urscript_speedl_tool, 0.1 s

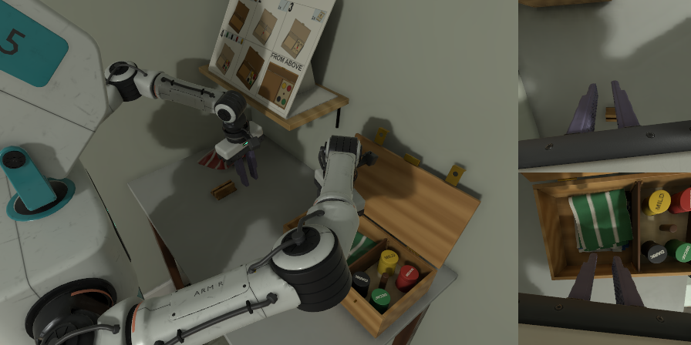R 149 664 561, 4 99 10, 39 7 -92, 27. L -65 660 763, 10 99 12, -74 15 -66, 25. Base. Camera 818, -4 64 77, 100 5 0

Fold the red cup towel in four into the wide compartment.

speedl(in_tool([-0.031, -0.010, -0.033, 0.19, -0.04, -0.41]), a=5) # right
rq_move(201) # right
speedl(in_tool([-0.200, -0.006, 0.029, -0.19, -0.40, -0.03]), a=5) # left
rq_move(206) # left
set_base([0.000, 0.000, 0.00])
